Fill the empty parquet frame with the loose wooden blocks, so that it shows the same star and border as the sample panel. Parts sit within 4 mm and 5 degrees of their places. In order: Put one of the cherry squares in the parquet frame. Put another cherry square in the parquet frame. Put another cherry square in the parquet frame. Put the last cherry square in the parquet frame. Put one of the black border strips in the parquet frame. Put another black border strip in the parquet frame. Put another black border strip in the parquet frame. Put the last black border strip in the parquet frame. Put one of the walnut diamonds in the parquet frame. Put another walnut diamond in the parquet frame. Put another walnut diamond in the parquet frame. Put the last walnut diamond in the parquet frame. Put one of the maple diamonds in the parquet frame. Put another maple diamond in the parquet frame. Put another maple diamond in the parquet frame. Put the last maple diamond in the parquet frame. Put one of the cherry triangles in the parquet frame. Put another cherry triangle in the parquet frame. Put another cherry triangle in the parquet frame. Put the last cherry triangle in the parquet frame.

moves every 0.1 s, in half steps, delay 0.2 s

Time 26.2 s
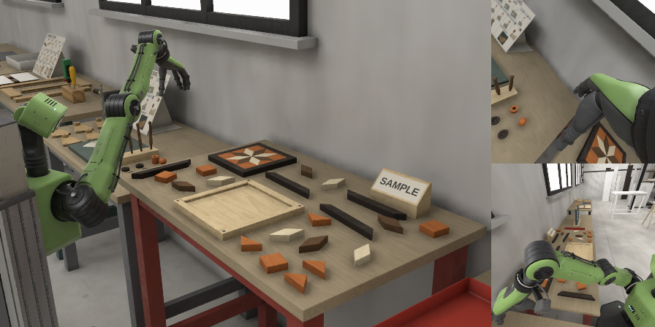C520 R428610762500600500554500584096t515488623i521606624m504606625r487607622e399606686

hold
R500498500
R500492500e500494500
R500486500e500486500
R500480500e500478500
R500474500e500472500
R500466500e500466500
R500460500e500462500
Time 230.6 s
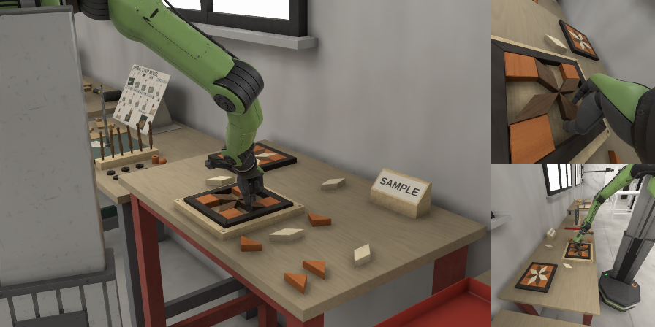C520 R498660615512599498519500598028t515517624i515576625m507544567r490541560e493560540

Rm499499504r500500503
hold
hold
R500484500
R500468503499498498500
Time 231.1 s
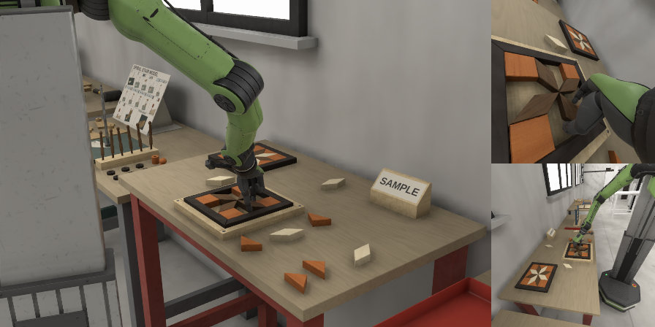C520 R498660615512599498519500598029t515517624i515577625m506544574r490540566e493560539

R493454522499498496500
R484450543502498493500t500498500i500502500
R474462571506498489500
R467480590509500486500t500498500i500502500
R461492598509502489500
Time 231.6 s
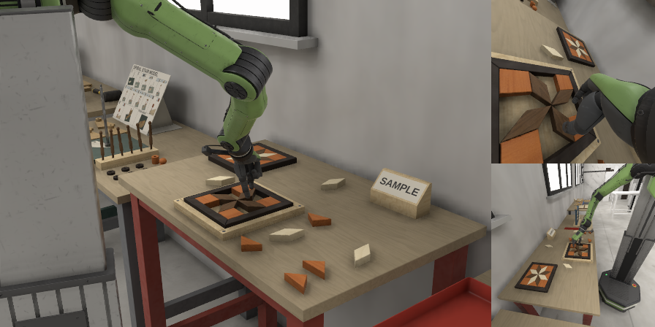C520 R496649624517599500518497598031t515515624i515578625m506544574r490540566e497556544

R459498599508502493500
R459500599505502493500
R459498599500504494500
R459498599
R458502601496502498500
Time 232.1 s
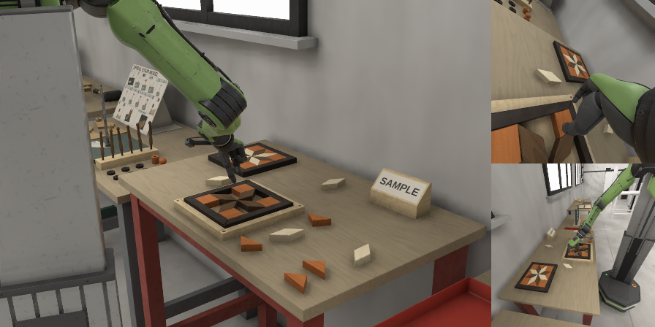C520 R485649650524597504520491598032t515514624i515579625m506544574r490540566e480576557

R458510592493500498500
R459516584491498502500
R472520556493498501500
R485520529494500502500
R497512508
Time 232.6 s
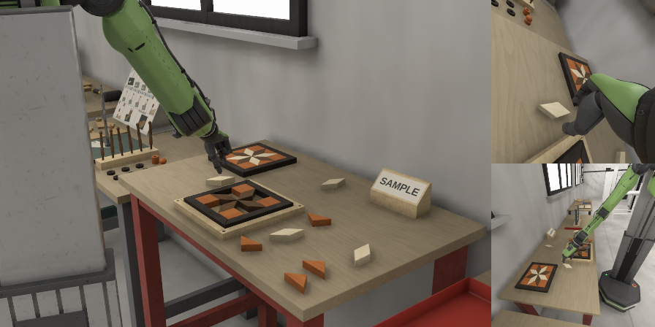C520 R474652672524597498520497598032t515514624i515579625m506544574r490540566e461583579

hold
R502500499
hold
R500502500
R500510497
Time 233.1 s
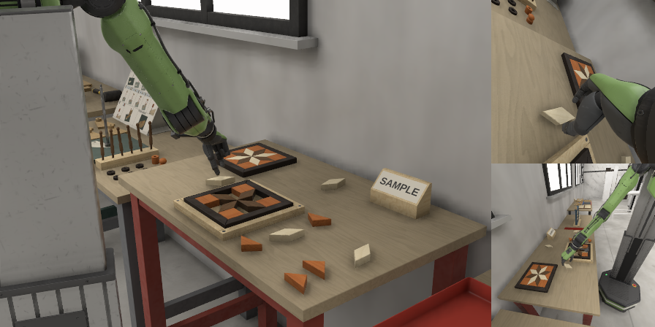C520 R474654673524597496520499598032t515514624i515579625m506544574r490540566e459583582

R500520497498498501500
R499528498
R500534500500500503500
R500530500500500503500
R500520500
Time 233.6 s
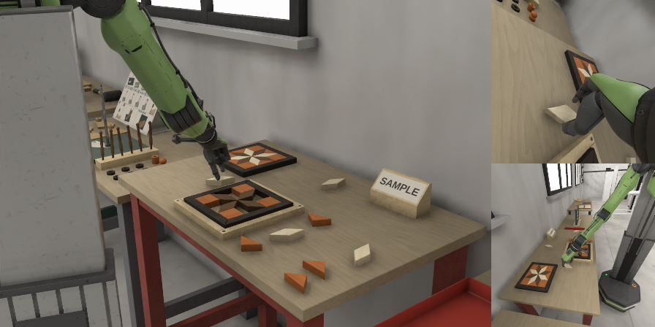C520 R474660673523597496519500598032t515514624i515579625m506544574r490540566e457583584

R500508500
hold
hold
R500500500t500505500i500496500
Rt500513500i500488500
Ri500488500
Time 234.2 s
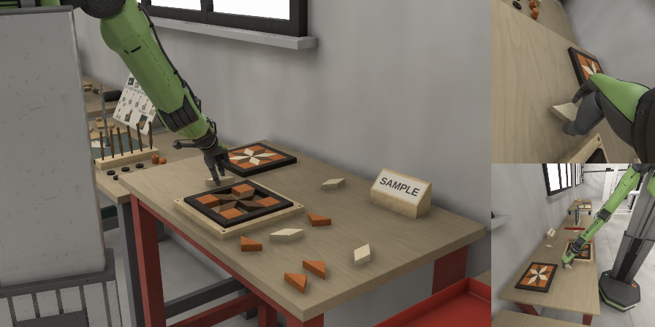C520 R474662673522597496519500598032t515515624i515579625m506544574r490540566e456583585

Rt500501500i500498500
Rt501504499i501494499m500500499r500500499
Rt501511497i501488497m501500497r500500497
Rt501515496i501485496
Rm500500497r500500497
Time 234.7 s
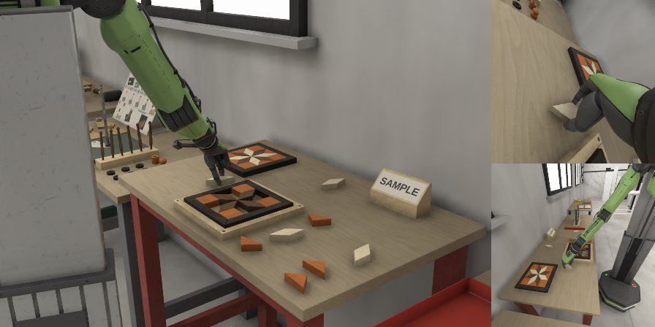C520 R474662673522597496519500598019t515523624i516571625m506544573r490541565e456583585

Rt501516497i502485497m500500497r500500497
Rm500500497
Rm500500497r500500497
R500498500i502484496m500500497
R500488500m500500497r500501497
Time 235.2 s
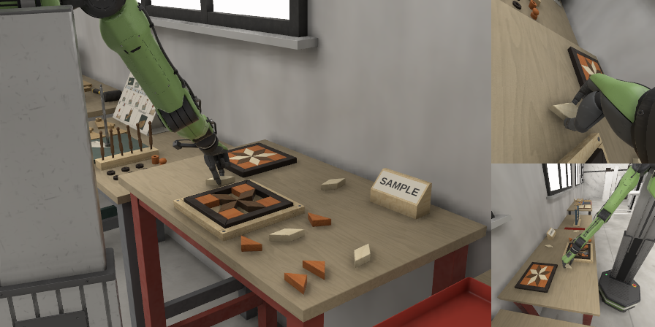C520 R474662673522597496519500598018t515524624i515570626m507544568r490541561e456583585

R499476498502500499500
R502460493503500497500t501515496m500501497r500501498
R508446482507500496500
R521446460510500496500r500501499
R534454438511502498500
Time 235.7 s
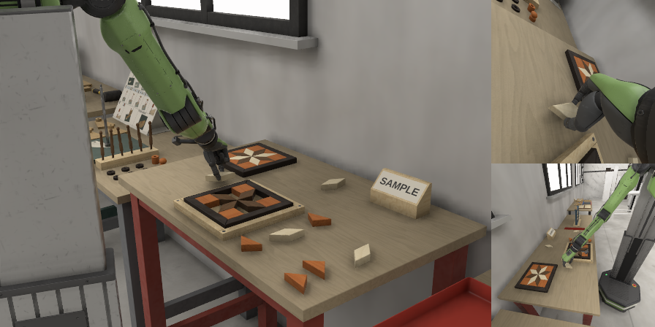C520 R474656672523597498519498598018t515524624i515570625m507544564r490542557e461583579

R541466422509500498500
R544476414506498498500
R547488411
R548496412499498498500
R545506412494496500500
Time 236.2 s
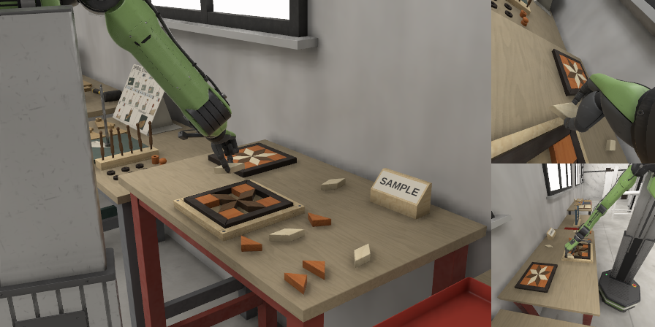C520 R485646654526596506519489598018t515524624i515570625m507545563r490543556e482574557

R545512412493496501500
R542520415491498502500
R536526420490500504500
R525528441493500504500
R515524463495500504500
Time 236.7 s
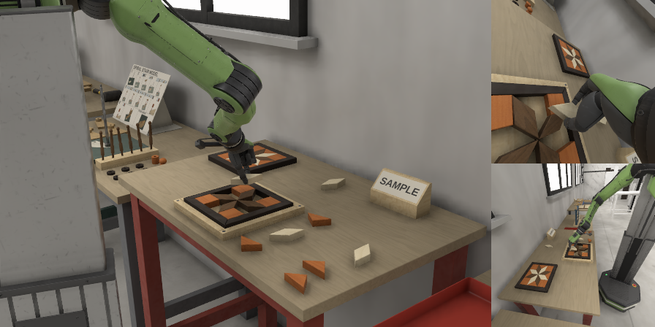C520 R497649631525597501516495599018t515524624i515570625m507545563r490543556e495560546

R505516482
Rt500515496r500501499
hold
hold
R500500500500502500500
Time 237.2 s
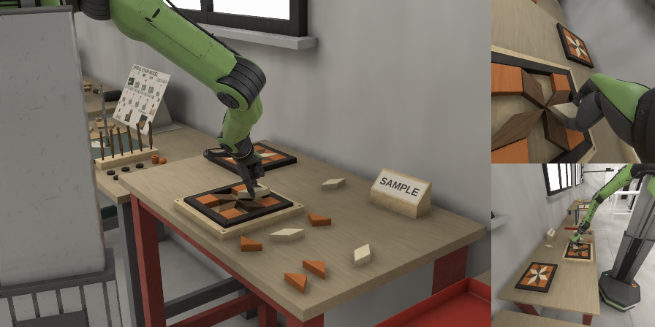C520 R500653624522597498516498599018t515524624i515570625m507545563r490543556e495560544

R500504500
R500508500
R500510500501500502500
R500510500
R500508500
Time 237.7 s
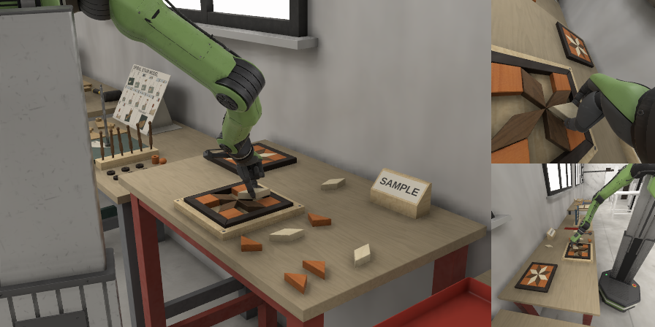C520 R500654624522597498517498598018t514524624i515570625m507545563r490544555e494561544

R500506500
hold
hold
hold
Rt500508498i501492498
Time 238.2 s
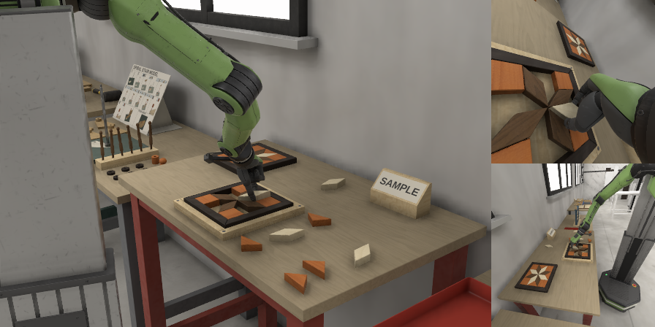C520 R500656624522598498517498598018t514524624i515570625m507545563r490544555e493562544

Rt500501500i500500501
Rt500499500i500502500
Rt500497500i500503500
Rt500496500i500503499
Rt500494500i500505500m500499503r500499502
Rm500500506r500499505
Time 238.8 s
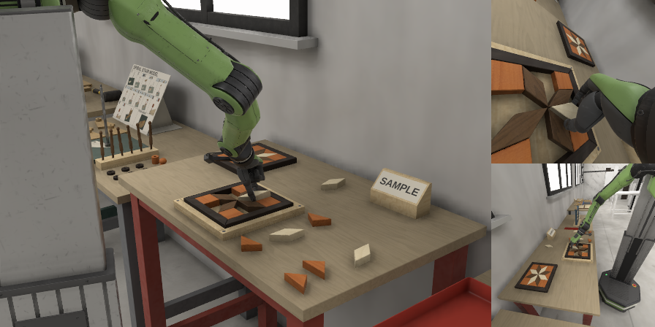C520 R500656624522598498517498598023t514521624i515573625m507545563r490544555e493562544

Rt501497500m500500506r500499505
Rm500500506r500499505
Rm500499505r500499505
Rm500499504r500499504
Rr500499504
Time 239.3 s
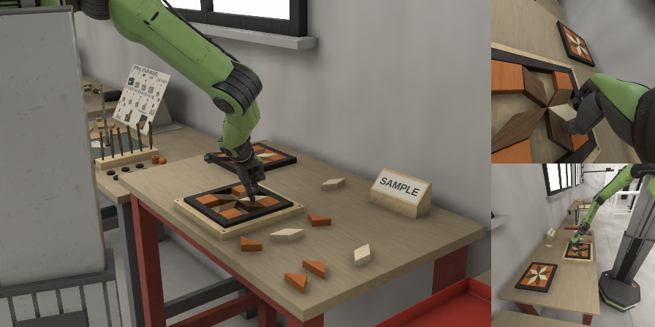C520 R500656624522598498517498598029t515516624i515577626m507544571r490542562e493562544

Rr500499502
Rm500500501
hold
R499494498
R499482498500498500500
R499472490500490500500t500498500i500502500
R496470474497480503500
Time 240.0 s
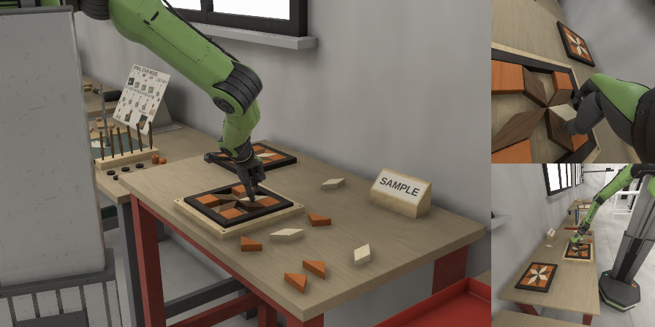C520 R500655624522598498517498599029t515516624i515577626m507543574r490540566e494561544

R494474460493472504500t500498500
R493482450491470505500
R492492443488470508500
R493504437489472509500
R495512443491476508500
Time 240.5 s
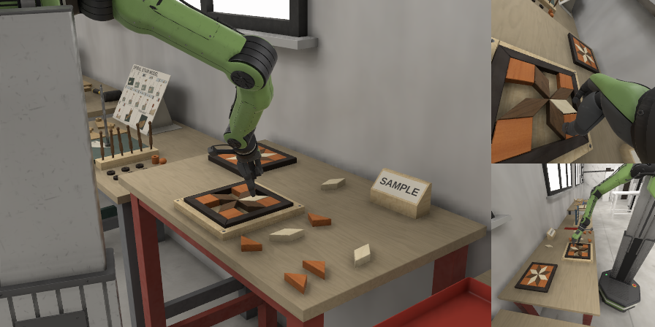C520 R499649615519598497495504600032t515514624i515579626m507543574r490540566e503544544

R497514454494484505500
R499510472
R501504489498498501500
hold
R500500500
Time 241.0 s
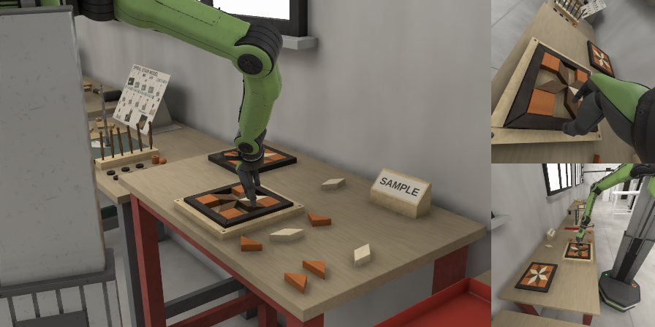C520 R498651603515599495480508598032t515514624i515579626m507543574r490540566e504542542

hold
B500500497
B500500486
B500500470
B500500455
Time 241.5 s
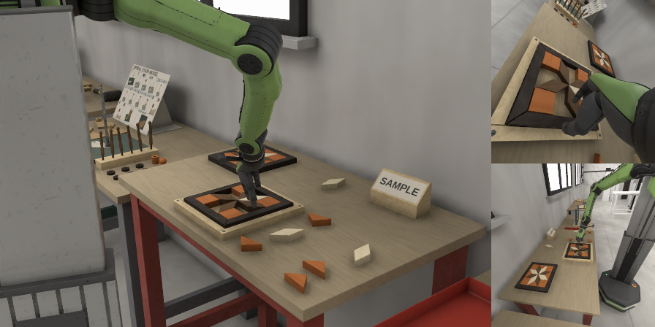C520 R499652603515599494480508598032t515514624i515579626m507543574r490540566e504542540

B500500443
R501500496 B500500435
B500500429
R500500500 B500500428
B500500430
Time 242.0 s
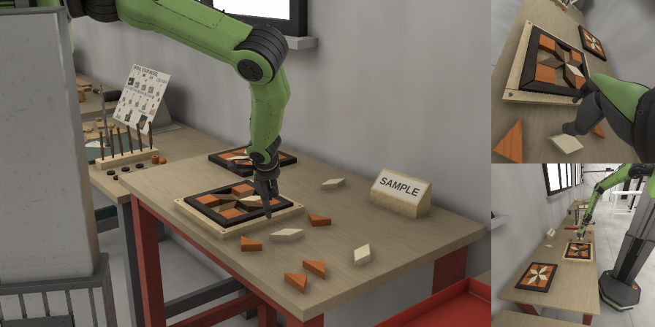C520 R512652580513599491500509600032t515514624i515579626m507543574r490540566e505542515

B500500435
B500500444
B500500456
B500500470
R498500504 B500500485
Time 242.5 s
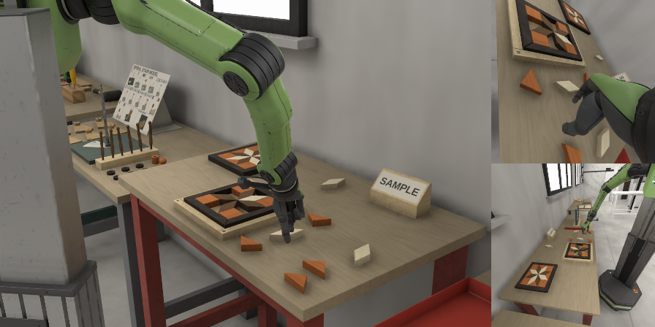C520 R521652549511599489523508597032t515514624i515579626m507543574r490540566e500542489

R498498506 B505500504
R499498504 B517500524
B529501540
R502502512 B534501546
B529501540
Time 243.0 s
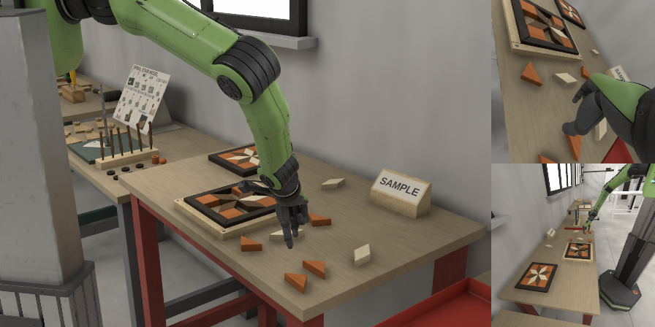C520 R522651552511599490523508597032t515514624i515579626m507543574r490540566e502542499

B517500522
hold
R497498480
hold
hold
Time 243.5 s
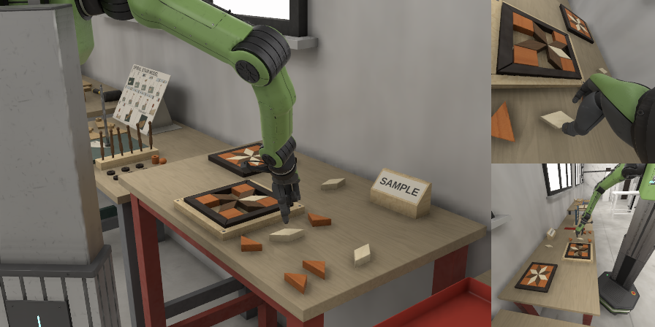C520 R521651577512599489514509599032t515514624i515579626m507543574r490540566e505542516

hold
hold
hold
hold
hold
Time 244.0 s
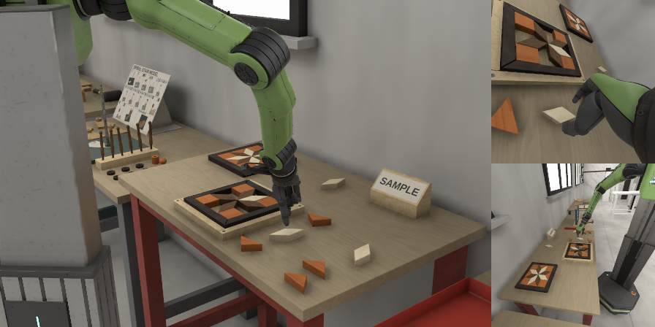C520 R521652577512599490514509599032t515514624i515579626m507543574r490540566e505542516

R499510502503500499500
R500522504506500497500
R498534504507500495500
R498542499508500493500
R498540499507500495500
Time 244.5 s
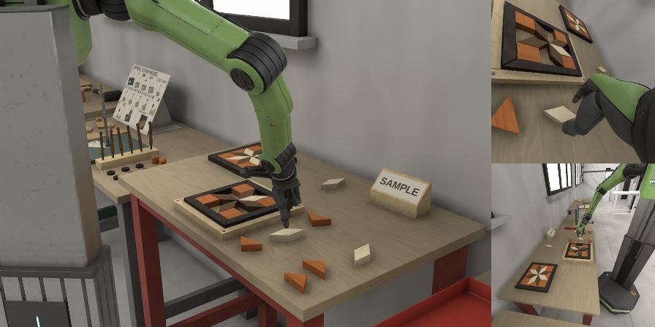C520 R521655576513599493514505599032t515514624i515579626m507543574r490540566e501548513

R498530499505500496500
R499516502
hold
hold
Rt500505500i500495500
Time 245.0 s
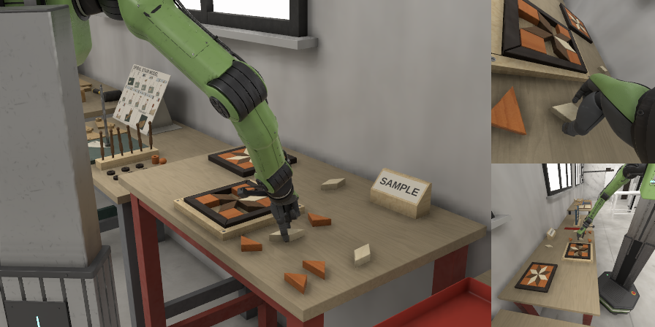C520 R520662576517598497515500599032t515514624i515579626m507543574r490540566e494557512

Rt500513500i500488500
Ri500487500
Rt500509500i500493500
Rt500500499i501495499
Rt501507498i502490497m500500498r500500498
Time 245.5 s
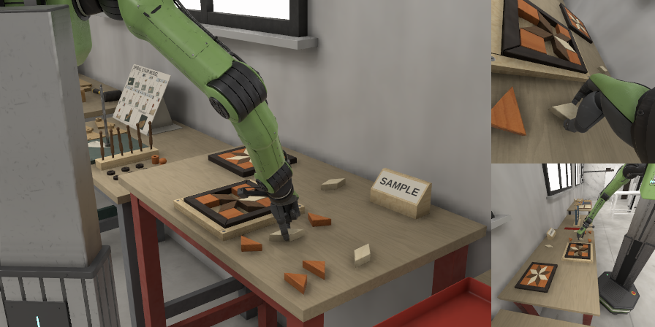C520 R520662576517598497515500599019t515523625i514571626m507543574r490540566e494557512

Rt501513497i502484496m500500497r500500497
Rt502517496i502485496m500500497
Ri502485496m500500497r500500497
Rm500500497r500500497
Rm500500497
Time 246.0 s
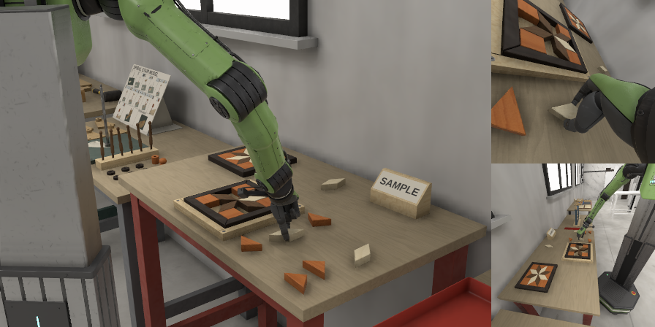C520 R521662576517598497515500599018t515522624i515568625m507543571r490540563e494557512

Rm500500497r500500497
hold
R500498500m500500497r500501497
R500486500499500502500
R498470504496498503500m500500497r500501498
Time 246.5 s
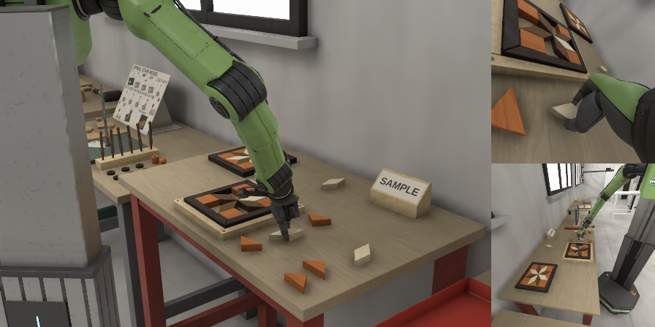C520 R521662576517599497515500599018t515523624i515568625m507543567r490541558e494557512

R491450520492496502500
R480438537493494501500
R460442556496494498500m500501499r500501499
R446452569502494496500
R436462574507498495500
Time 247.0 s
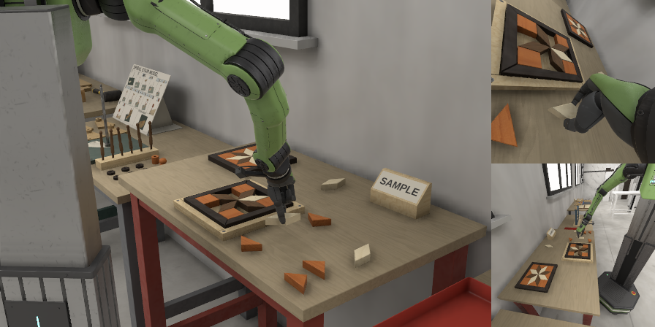C520 R516650583516598493511505599018t515523624i515568625m507544563r490542556e504545516

R431474572512502495500
R424490568512506495500
R420502566511508497500
R418510567507508499500
R419516568504508502500
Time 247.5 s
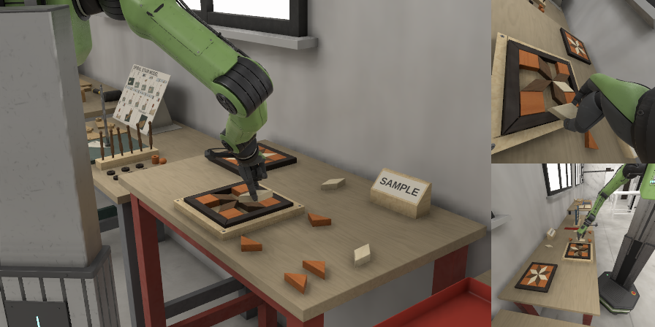C520 R497645602520598501514496599019t515523624i515568625m507544563r490543556e492561514

R424522568498506504500
R431526563495504504500
R450526545494502503500
R469526527494500503500
R486518508496500503500
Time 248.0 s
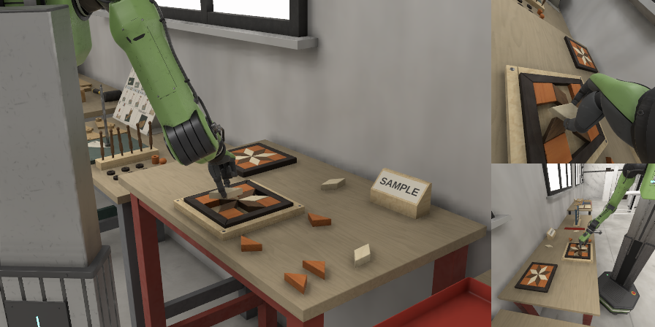C520 R478651619518598498519498598019t515523624i515568625m507544563r490543556e467584524

R496506500
hold
hold
hold
R500504500
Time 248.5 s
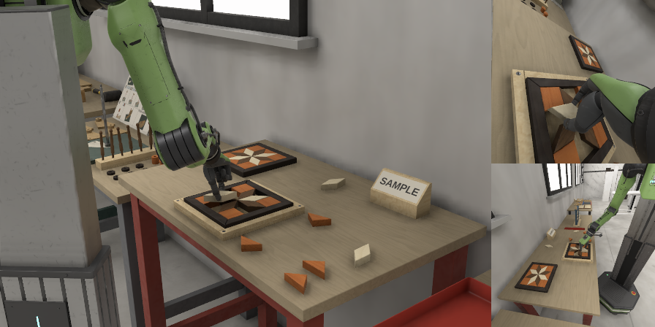C520 R477653620517598496519500598019t515523624i515568625m507544563r490543556e464586526

R500508500
R500510500
R500510500
R500510500
R500508500
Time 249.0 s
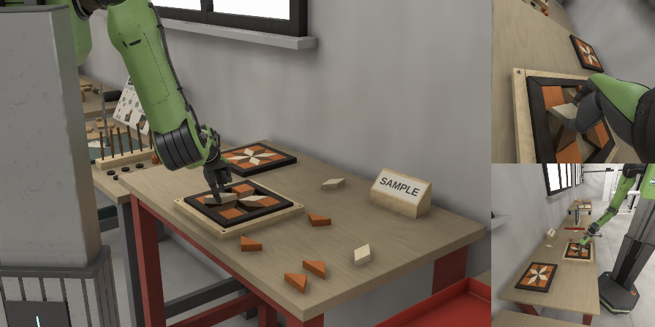C520 R477655620517598496519500598019t515523624i515568625m507544563r490543556e463586527

hold
R500502500
hold
hold
Rt501512497i501488497m500501500
